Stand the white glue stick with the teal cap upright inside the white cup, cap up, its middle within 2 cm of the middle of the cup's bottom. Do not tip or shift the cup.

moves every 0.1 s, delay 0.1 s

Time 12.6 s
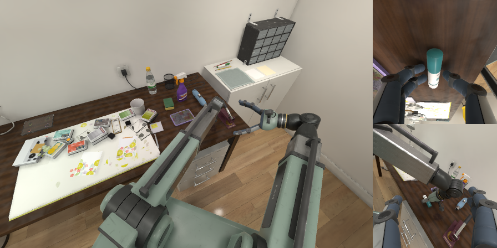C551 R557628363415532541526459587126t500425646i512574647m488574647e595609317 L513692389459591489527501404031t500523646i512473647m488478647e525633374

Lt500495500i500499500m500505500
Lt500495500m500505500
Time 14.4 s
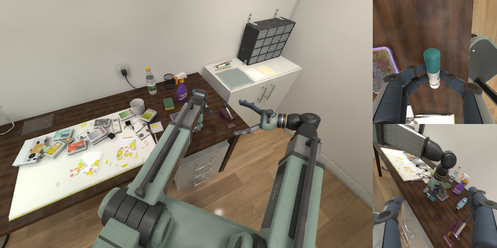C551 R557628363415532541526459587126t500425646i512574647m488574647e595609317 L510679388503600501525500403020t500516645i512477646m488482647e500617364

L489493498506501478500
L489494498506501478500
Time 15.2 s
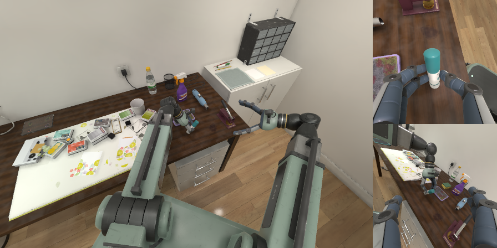C551 R557628363415532541526459587126t500425646i512574647m488574647e595609317 L504676387553584514522502403020t500516645i512477646m488482647e470622354

L490500499506501478500
L491503499506501478500
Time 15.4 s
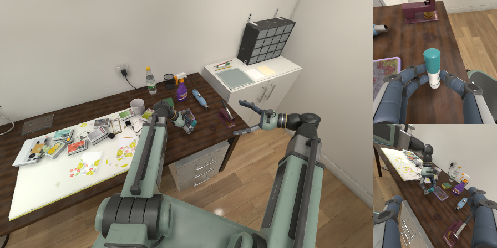C551 R557628363415532541526459587126t500425646i512574647m488574647e595609317 L503675387563576516522502403020t500516645i512477646m488482647e464626352

L492508499506502478500
L494513499506502478500
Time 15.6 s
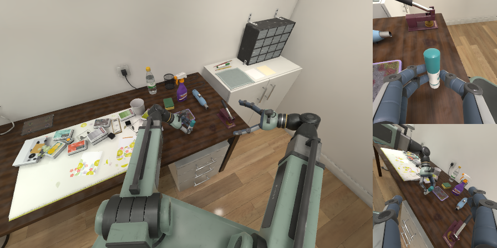C551 R557628363415532541526459587126t500425646i512574647m488574647e596609317 L502676387571569517522502402020t500516645i512477646m488482647e461628352

L495516499506501478500
L496514499505500481500
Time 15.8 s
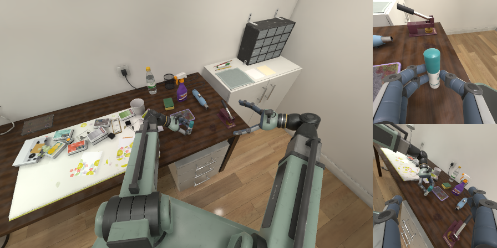C551 R557628363415532541526459587126t500425646i512574647m488574647e596609317 L501679387581555519521503402020t500516645i512477646m488482647e454638351

L497510500504500485500
L499505500503500491500
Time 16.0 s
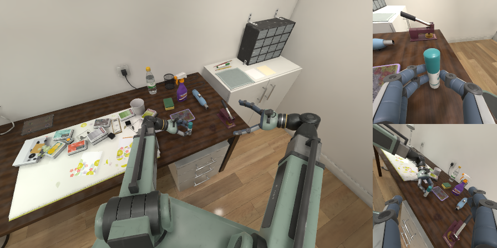C551 R557628363415532541526459587126t500425646i512574647m488574647e596609317 L500680386586548520521503402020t500516645i512477646m488482647e452642351

L499502500
hold
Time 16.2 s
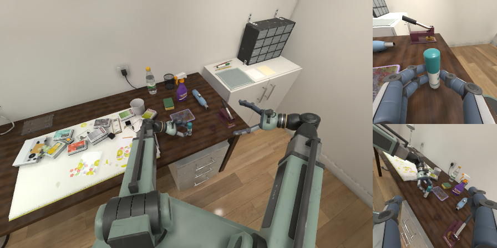C551 R557628363415532541526459587126t500425646i512574647m488574647e596609317 L500681387588543521522504402020t500516645i512477646m488482647e450646351

hold
hold
hold
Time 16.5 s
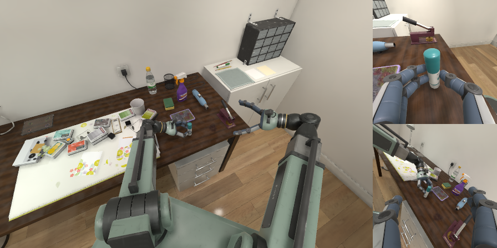C551 R557628363415532541526459587126t500425646i512574647m488574647e596609317 L500681386588542521522504402020t500516645i512477646m488482647e450646350

hold
L501500500
L502500499
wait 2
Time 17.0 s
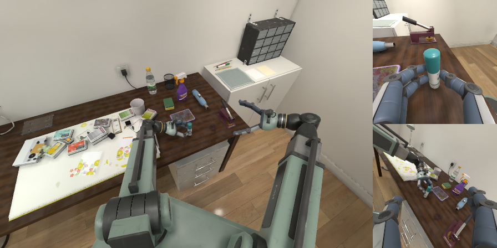C551 R557628363415532541526459587126t500425646i512574647m488574647e596609317 L500682386588542521522504402020t500516645i512477646m488482647e450647350

L500499500
hold
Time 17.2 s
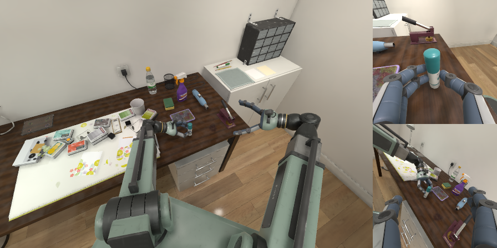C551 R557628363415532541526459587126t500425646i512574647m488574647e596609317 L501682386588542521522504402020t500516645i512477646m488482647e450647350

hold
L500504500502501500500
L500508500503501501500
L500511500504500501500
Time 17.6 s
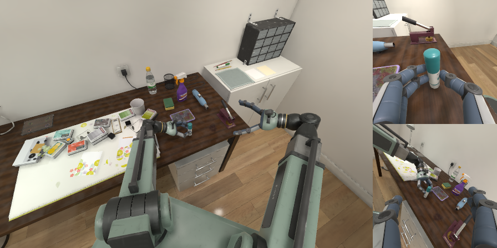C551 R557628363415532541526459587126t500425646i512574647m488574647e596609317 L500682386588542521521505402020t500516645i512477646m488482647e450647350

L500509500503500501500
hold
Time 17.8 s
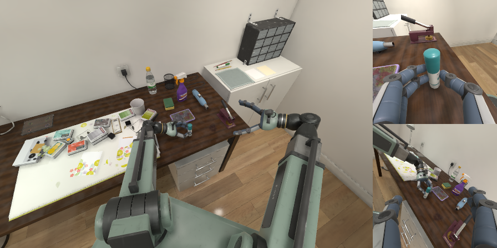C551 R557628363415532541526459587126t500425646i512574647m488574647e596609317 L500684386588542522521507402020t500516645i512477646m488482647e450648350

L500502500
hold
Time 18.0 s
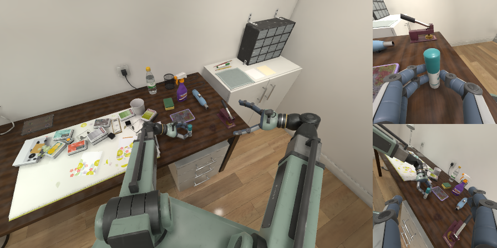C551 R557628363415532541526459587126t500425646i512574647m488574647e596609317 L500685386588542522521509403020t500516645i512477646m488482647e450650350

hold
Lt500497499m500506498
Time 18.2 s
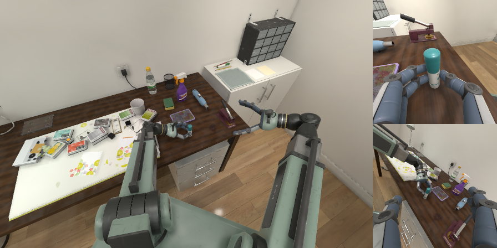C551 R557628363415532541526459587126t500425646i512574647m488574647e596609317 L500685386588542522521509403020t500516645i512477646m488482647e450650350

Lt500501500i500499500m500501500
Lt500502500i500498500m500498500
Lt500504500i500495500m500496500
Lt500513500i500489500m500488499
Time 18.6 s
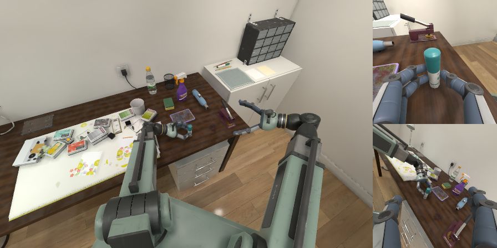C551 R557628363415532541526459587126t500425646i512574647m488574647e596609317 L500685386588542522521509403023t500518645i512476646m488480647e450650350

Lt500514500i500491500m500488499
Lt500510500i500497501m500492500
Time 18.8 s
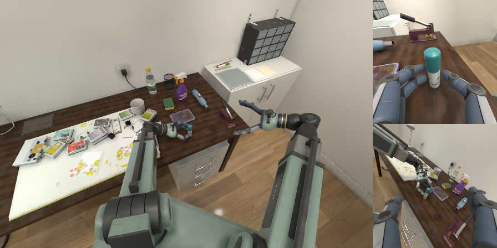C551 R557628363415532541526459587126t500425646i512574647m488574647e596609317 L500685386588542522521509403035t500525645i512470646m488475647e450650350

hold
L501497500499499503500
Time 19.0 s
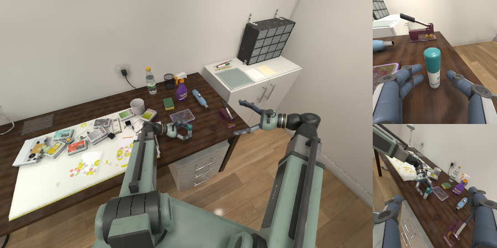C551 R557628363415532541526459587126t500425646i512574647m488574647e596609317 L500685386588542522521509403045t500531645i512468646m488469646e450650350

L501494500497497507500i500501500
L502491500495496512500
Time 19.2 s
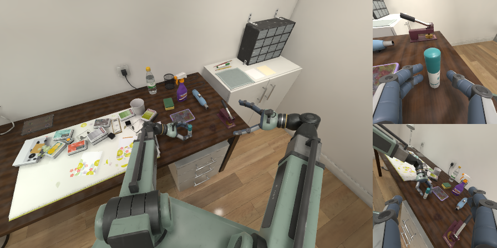C551 R557628363415532541526459587126t500425646i512574647m488574647e596609317 L501685386587544523521508403045t500532645i512469647m488469647e451649350

L503488500493495516500
L503487500492494518500
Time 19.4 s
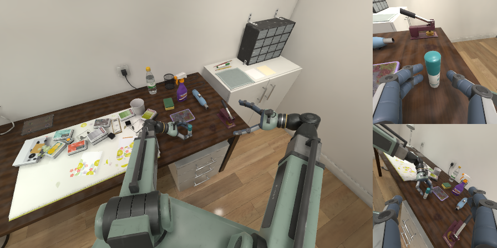C551 R557628363415532541526459587126t500425646i512574647m488574647e596609317 L501684386583551523523507403045t500532645i512469647m488469647e452645349

L503486500491494519500
L503486500491494519500
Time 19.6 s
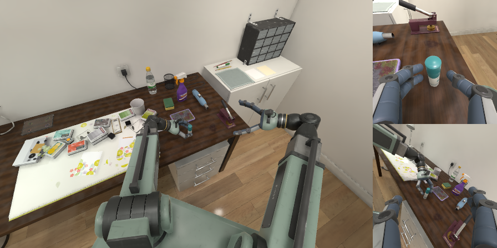C551 R557628363415532541526459587126t500425646i512574647m488574647e596609317 L501682386576561523526505404045t500532645i512469647m488469647e456639348

L503486501491494520500
L504486501492494520500
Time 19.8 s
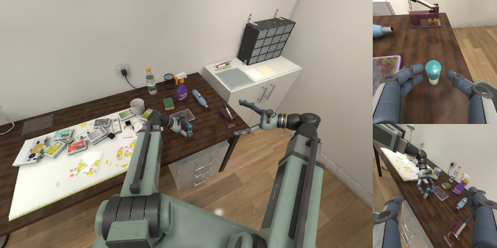C551 R557628363415532541526459587126t500425646i512574647m488574647e595609317 L501680386567571522529503404045t500532645i512469647m488469647e460633348

L504486501492494520500
L503487501492494518500
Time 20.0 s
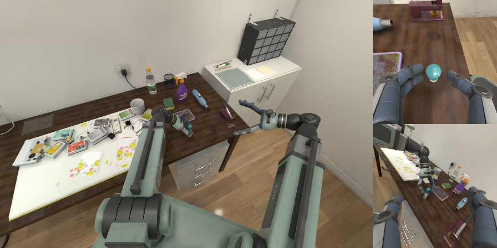C551 R557628363415532541526459587126t500425646i512574647m488574647e595609317 L502677386555581520533502405045t500532645i512469647m488469647e467625349

L502489501493494515500
L502492500495496511500
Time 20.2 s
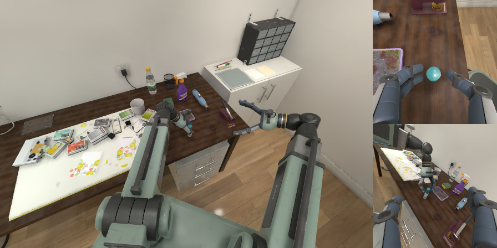C551 R557628363415532541526459587126t500425646i512574647m488574647e595609317 L502676387548586519535501406045t500532645i512469647m488469647e470622350

L501495500
L501497500499499503500
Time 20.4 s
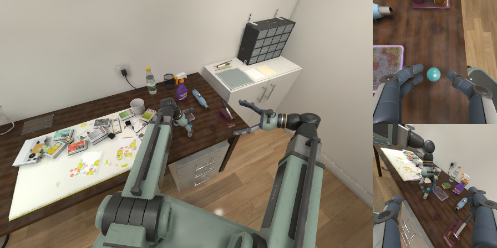C551 R557628363415532541526459587126t500425646i512574647m488574647e595609317 L502675387541590517538501407045t500532645i512469647m488469647e474618351

hold
hold
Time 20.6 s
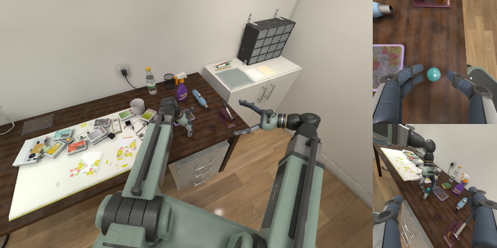C551 R557628363415532541526459587126t500425646i512574647m488574647e595609317 L502674387540590517538501407045t500532645i512469647m488469647e474618351

hold
Lt500495500i500505500m500505500
hold
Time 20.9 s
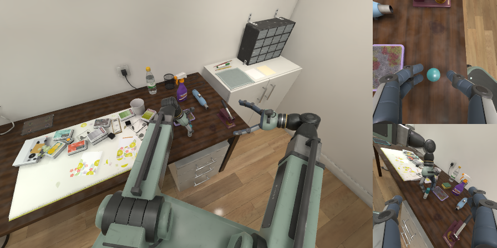C551 R557628363415532541526459587126t500425646i512574647m488574647e595609317 L502674387540590517538501408045t500532645i512469647m488469647e475618351

Li500505500m500505500
Lt500495500i500505500m500505500
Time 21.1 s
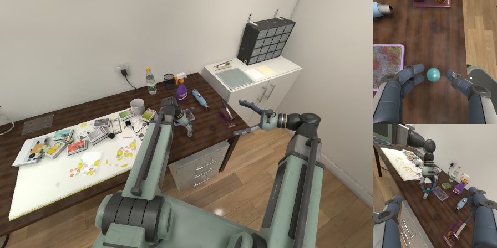C551 R557628363415532541526459587126t500425646i512574647m488574647e595609317 L502674387540590517538501407039t500528645i512472647m488472647e475618351

Lt500495500i500505500m500505500
Li500505500m500505500
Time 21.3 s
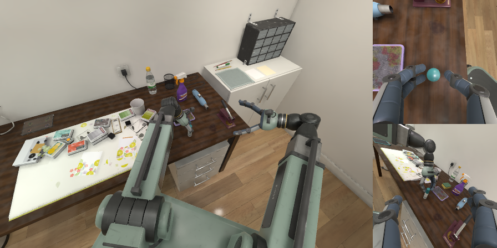C551 R557628363415532541526459587126t500425646i512574647m488574647e595609317 L502674387540590517538501407034t500526645i512475647m488475647e475618351

Lt500496500i500505500m500505500
Lt500496500i500505500m500505500
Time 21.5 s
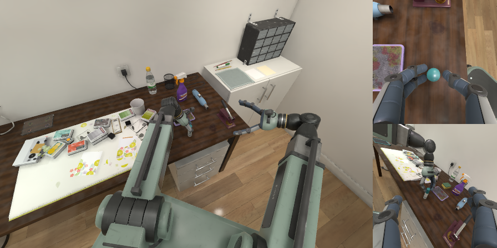C551 R557628363415532541526459587126t500425646i512574647m488574647e595609317 L502674387540590517538501407028t500523645i512478647m488478647e475618351

Lt500496500i500505500m500505500
Lt500496500i500505500m500505500
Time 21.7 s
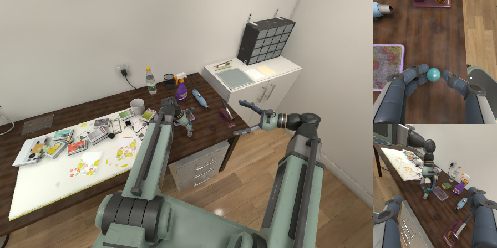C551 R557628363415532541526459587126t500425646i512574647m488574647e595609317 L502674387540590517538501407023t500521645i512481647m488480647e475618351

Lt500496500i500505500m500505500
Lt500499500i500501500m500501500
